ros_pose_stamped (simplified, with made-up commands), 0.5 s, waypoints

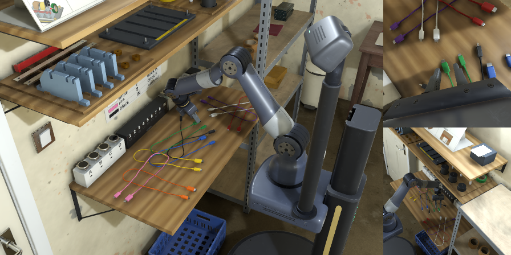R 538 -109 960, -21 -42 -88, -89 46 -1, 33. Base. Camera -216 1256 2085, 39 -69 -60, -88 -48 -1
pose: {position: {x: 0.5380, y: -0.1092, z: 0.9602}, orientation: {x: 0.506, y: -0.828, z: 0.129, w: 0.205}}
gripper: {position: 0.0329}
base: {forward: 0.0000, left: 0.0000, turn_left: 0.000}

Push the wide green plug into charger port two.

pose: {position: {x: 0.5413, y: -0.1160, z: 0.9334}, orientation: {x: 0.550, y: -0.799, z: 0.140, w: 0.199}}
